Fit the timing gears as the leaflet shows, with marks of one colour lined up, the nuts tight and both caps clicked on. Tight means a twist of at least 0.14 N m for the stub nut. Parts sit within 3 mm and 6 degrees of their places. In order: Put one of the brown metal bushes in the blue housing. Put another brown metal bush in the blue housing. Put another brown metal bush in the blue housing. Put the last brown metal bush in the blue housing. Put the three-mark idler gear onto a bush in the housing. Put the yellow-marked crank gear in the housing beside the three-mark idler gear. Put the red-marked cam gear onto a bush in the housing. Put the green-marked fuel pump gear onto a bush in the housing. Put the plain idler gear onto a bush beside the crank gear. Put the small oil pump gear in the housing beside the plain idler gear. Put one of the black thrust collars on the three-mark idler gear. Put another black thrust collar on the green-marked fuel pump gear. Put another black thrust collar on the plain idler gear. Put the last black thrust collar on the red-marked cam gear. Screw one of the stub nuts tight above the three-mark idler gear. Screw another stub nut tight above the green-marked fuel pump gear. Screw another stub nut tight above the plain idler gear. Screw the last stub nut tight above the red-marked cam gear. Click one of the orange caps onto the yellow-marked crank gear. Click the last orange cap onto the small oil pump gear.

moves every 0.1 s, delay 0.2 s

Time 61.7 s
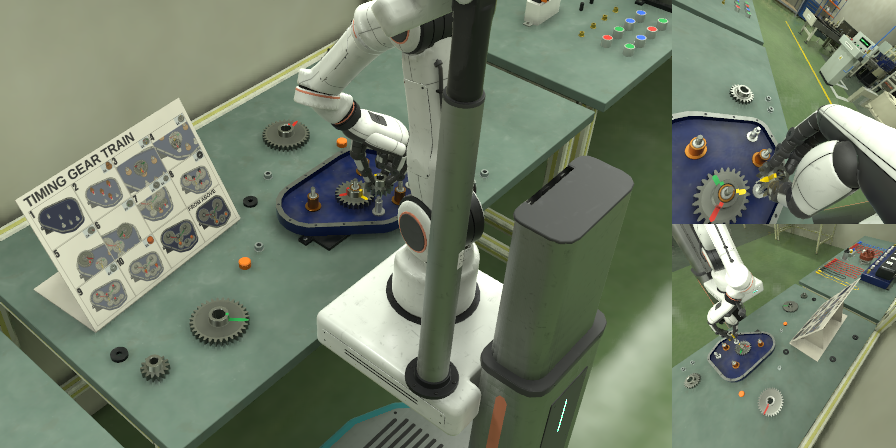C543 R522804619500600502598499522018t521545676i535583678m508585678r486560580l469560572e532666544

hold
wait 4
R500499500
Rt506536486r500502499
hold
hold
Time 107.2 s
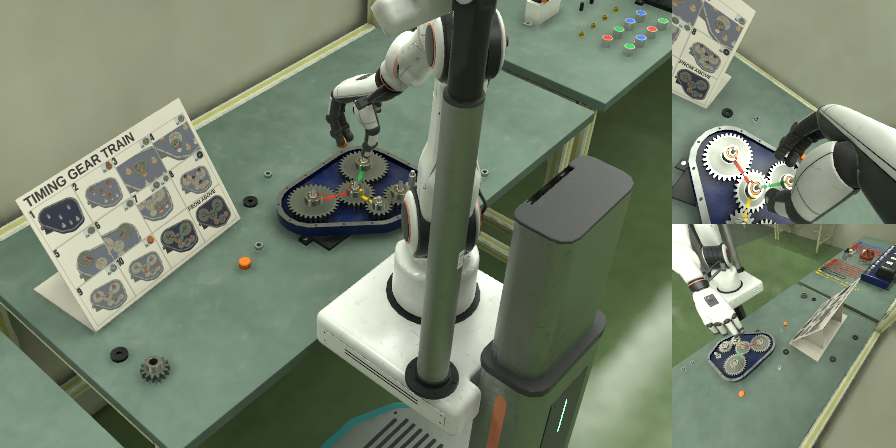C543 R507786625502600501435501576046t521533677i534600678m509600678r486558593l469555584e546664518

R456500476
R460500478
R465500479
R469500479
R471501478
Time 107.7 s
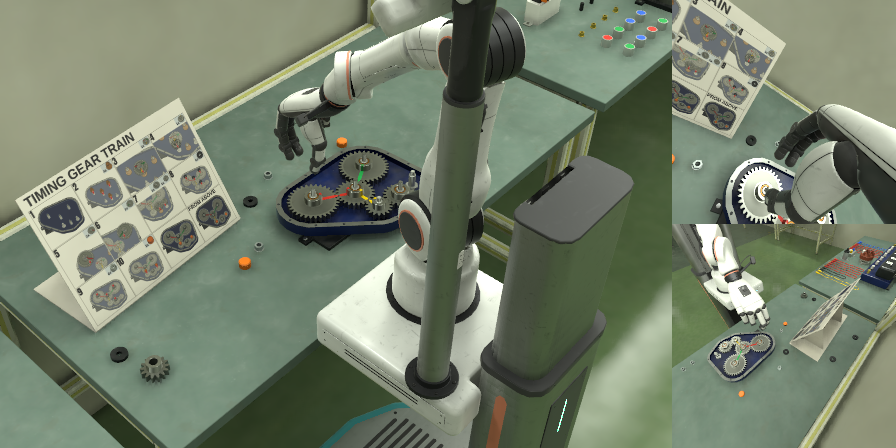C543 R483786614501600501436500577046t521533677i534600678m509600678r486557594l469555584e550665516

R471502477499501501500
R471503476
R472503475
R471504472
R470505468
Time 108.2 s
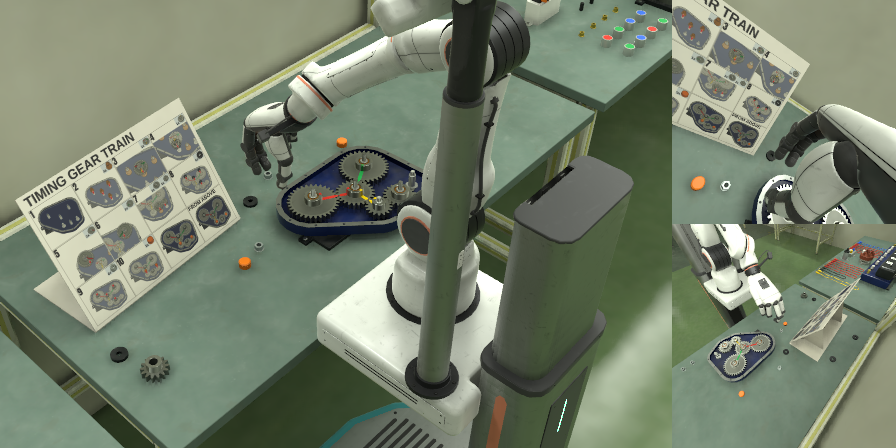C543 R464787600500600501436499577046t521533677i534600678m509600678r486557594l469555584e552664519

R469506463499501501500
R467508457
R466509452
R467510448499500501500
R471510446
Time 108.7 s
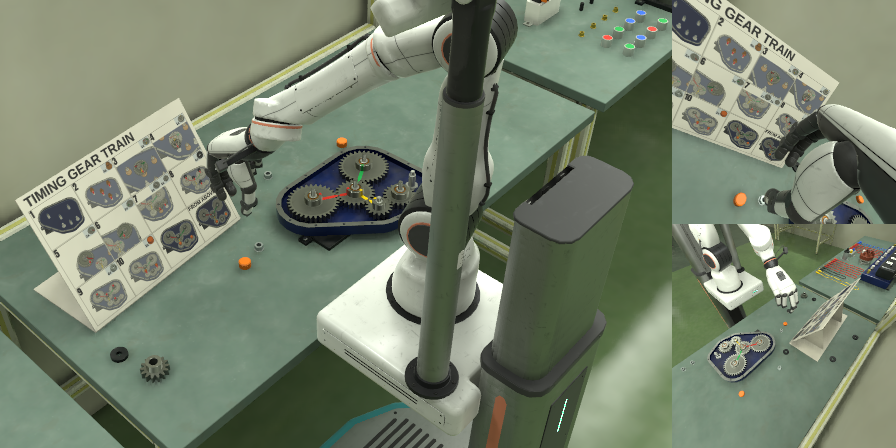C543 R449790583500600501437499577046t521533677i534600678m509600678r486557594l469555584e548664525

R474511445
R476512444498501500500
R477514443498501500500
R477515444
R478517445
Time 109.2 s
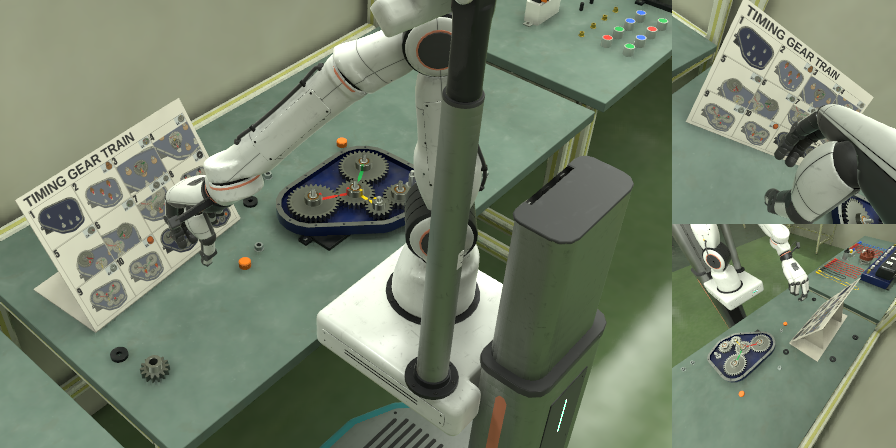C543 R431796550499600501438499578046t521533677i534600678m509600678r486557594l469555584e535664527

R479520446498500500500
R480525449498501500500
R481530453
R487530467
R493526481
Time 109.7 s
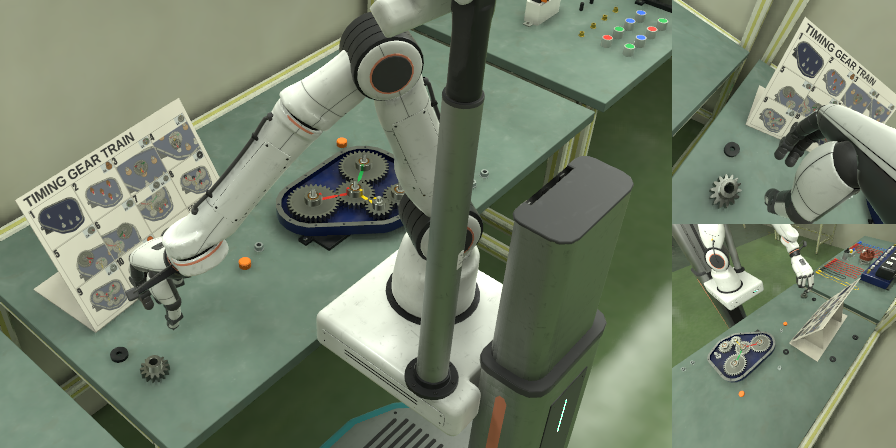C543 R418807519499600501439499579046t521533677i534600678m509600678r486557594l469555584e514670517

R498518493
R500511498
hold
R501501501
hold
